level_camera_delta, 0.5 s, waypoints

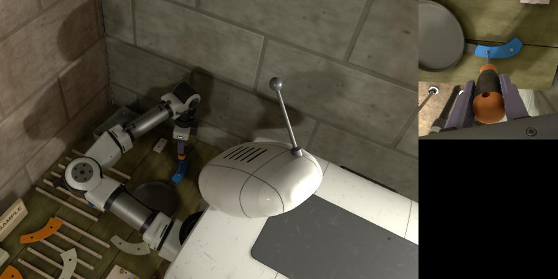R 4 1054 873, -2 100 0, 15 0 99, 30. Base. Camera 1237, 7 76 65, 100 -9 0

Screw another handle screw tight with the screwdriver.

R498504498498632500491 B500500500
